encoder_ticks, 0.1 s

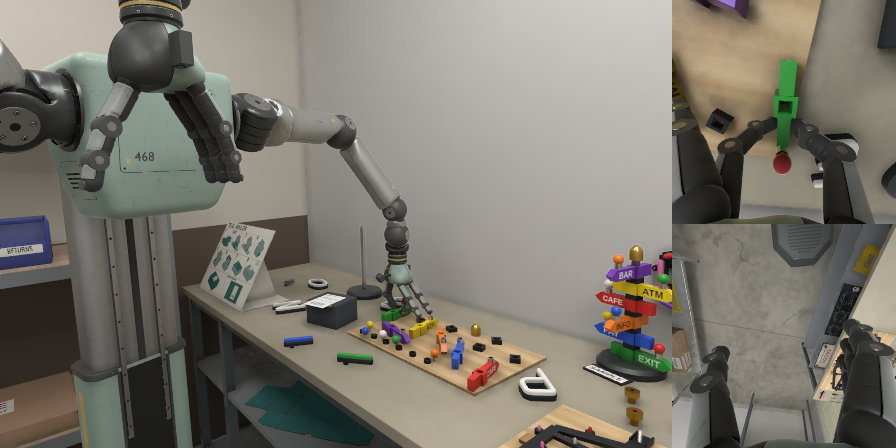R joints -37 142 61 118 -77 38 74, 444 -195 486, 0 0 -100, 0 100 0, 126, tips 0 -75 145, 23 74 147, 0 74 147, -23 74 147. L joints 50 95 -111 82 -30 10 71, 190 689 36, 0 0 -100, -98 20 0, 12, tips 0 15 146, 23 -101 130, 0 -14 147, -23 -103 129. Torso joints 936. Base. Camera 880 -448 485, -63 77 -13, 78 63 -4
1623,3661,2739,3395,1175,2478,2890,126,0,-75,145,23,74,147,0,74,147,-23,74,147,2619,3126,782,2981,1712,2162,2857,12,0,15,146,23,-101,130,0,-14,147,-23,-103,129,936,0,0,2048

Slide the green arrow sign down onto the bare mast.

1623,3661,2739,3395,1175,2478,2890,126,0,-75,145,23,74,147,0,74,147,-23,74,147,2619,3125,782,2981,1712,2162,2857,0,0,-9,132,23,-98,133,0,22,124,-23,-98,133,936,0,0,2048
